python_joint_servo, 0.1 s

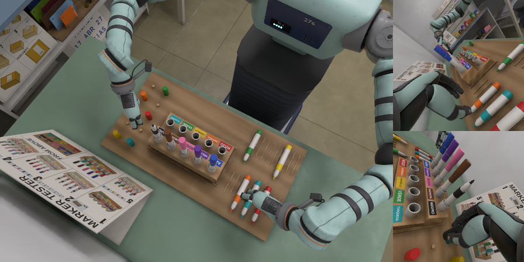R joints 58 68 -34 97 106 -76 14, 576 -262 125, 0 0 -100, 74 68 0, 13, tips 13 27 105, 18 52 106, 3 53 106. L joints 70 49 -41 70 136 -89 -34, 597 157 113, 1 -17 -98, -5 98 -17, 27, tips 12 -19 105, 17 -59 105, 3 -59 105. Torso joints 188. Base. Camera 747 77 922, -28 -20 -94, -54 84 -2
right.servo_j([1.013, 1.192, -0.600, 1.690, 1.846, -1.327, 0.244])
right.gripper.move(0.013)
right.move_thumb(0.013, 0.027, 0.105)
right.move_index(0.018, 0.052, 0.106)
right.move_middle(0.003, 0.053, 0.106)
left.servo_j([1.228, 0.859, -0.720, 1.227, 2.374, -1.560, -0.600])
left.gripper.move(0.027)
left.move_thumb(0.012, -0.019, 0.105)
left.move_index(0.017, -0.059, 0.105)
left.move_middle(0.003, -0.059, 0.105)
torso.move(0.188)
base.move(0.000, 0.000, 0.000)

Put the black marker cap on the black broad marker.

right.servo_j([1.131, 1.218, -0.618, 1.720, 1.915, -1.416, 0.362])
right.gripper.move(0.000)
right.move_thumb(0.013, 0.035, 0.103)
right.move_index(0.017, 0.047, 0.104)
right.move_middle(0.003, 0.049, 0.105)
left.gripper.move(0.026)
